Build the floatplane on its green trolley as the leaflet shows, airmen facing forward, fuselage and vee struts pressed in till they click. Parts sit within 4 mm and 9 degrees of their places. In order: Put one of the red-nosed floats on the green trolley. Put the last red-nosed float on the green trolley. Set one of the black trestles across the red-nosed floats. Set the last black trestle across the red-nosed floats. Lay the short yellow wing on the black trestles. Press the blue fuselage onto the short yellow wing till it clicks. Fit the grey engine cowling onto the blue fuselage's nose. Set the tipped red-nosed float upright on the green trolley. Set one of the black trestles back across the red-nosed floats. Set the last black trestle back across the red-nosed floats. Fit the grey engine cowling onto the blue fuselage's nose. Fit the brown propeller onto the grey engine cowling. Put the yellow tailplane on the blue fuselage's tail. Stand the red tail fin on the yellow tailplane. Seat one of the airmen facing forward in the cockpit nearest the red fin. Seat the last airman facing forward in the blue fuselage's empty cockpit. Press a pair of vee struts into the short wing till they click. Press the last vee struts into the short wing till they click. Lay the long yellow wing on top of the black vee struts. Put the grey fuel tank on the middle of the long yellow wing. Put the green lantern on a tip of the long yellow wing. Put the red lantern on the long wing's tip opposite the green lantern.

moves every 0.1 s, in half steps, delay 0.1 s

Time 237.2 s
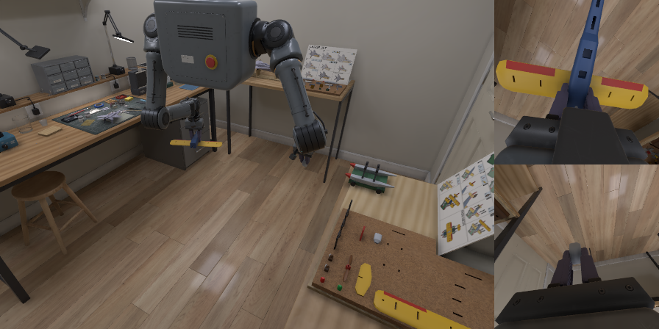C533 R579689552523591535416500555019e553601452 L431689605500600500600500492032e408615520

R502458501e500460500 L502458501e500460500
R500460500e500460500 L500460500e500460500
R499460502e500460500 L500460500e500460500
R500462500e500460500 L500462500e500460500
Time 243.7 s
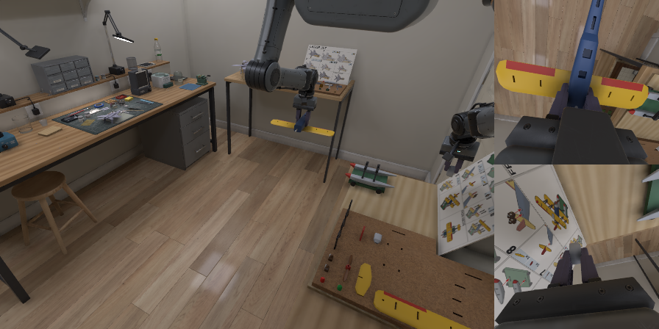C533 R686638456528594519423510563019e643544371 L569636547500600500588500452032e515560478

R439522426459454506500 L573508436498552499500
R438522424459452511500 L579510432498554499500
R437522425460452513500 L579510432499554497500
R435522425461452516500 L576508433499556497500
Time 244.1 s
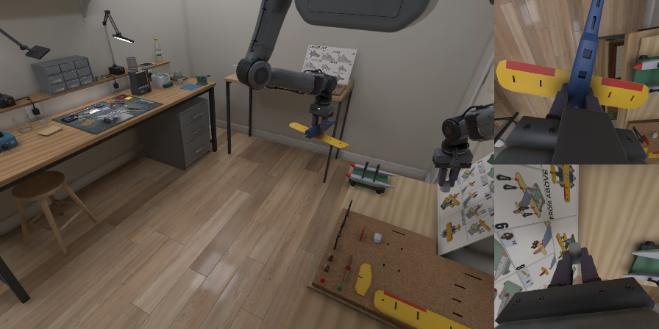C533 R672643440519598497406520527019e650539367 L585639532499600500563501422032e508561489

R437520425461452519500 L576508433498556499500
R437520425463452524500 L578510434500554500500
R437520425464454527500 L579508432500554500500
R435518425465454529500 L577508431498554499500
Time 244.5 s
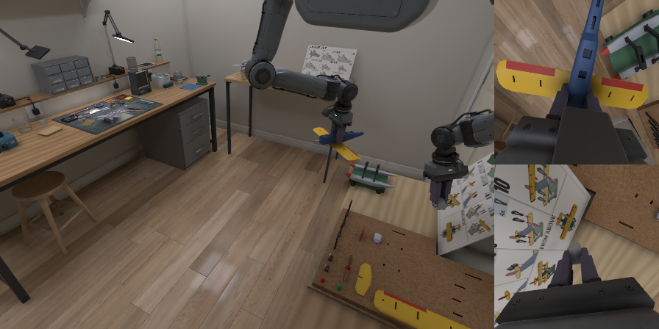C533 R656648420508595471402503481019e649540368 L604641515499600501519501402032e517566504

R434518426468454533500 L579508432498554499500
R436518427469456536500 L576508433498554499500
R436518427470458537500 L576508433498554499500
R434518426473460540500 L572508438498550499500
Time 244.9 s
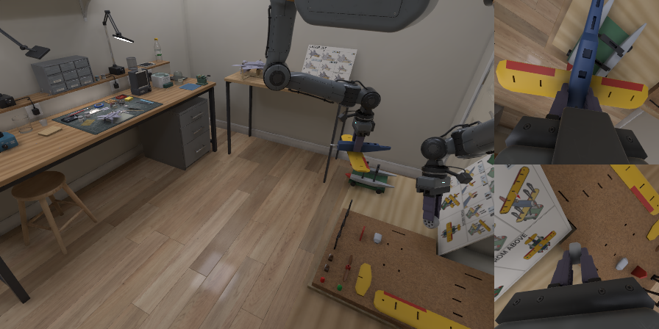C533 R644651406499588453415475455019e643544370 L619643502500600500483500402032e529568507

R434516426474460543500 L564508445501544498500
R433516428477462546500 L548512459501534498500
R435516429477466549500 L531514473498522499500
R439514431478468547500 L517514484498512499500
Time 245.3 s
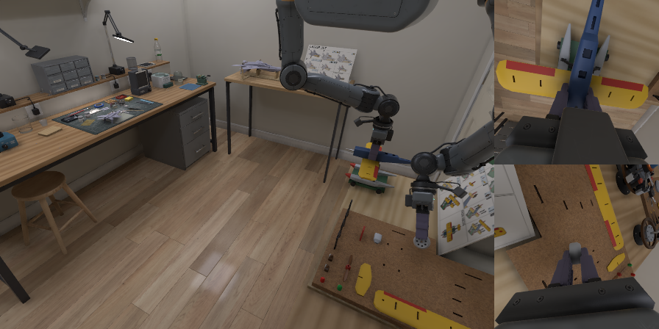C533 R629655389488575435446440441019e637549375 L632646491500600500454500411032e545568508

R442514437481472546500e483522529 L506512492
R452516449486478538500e491518527 L500508500
R466518465491486527500e504516522 L502502501500500500500
R487516482495494515500
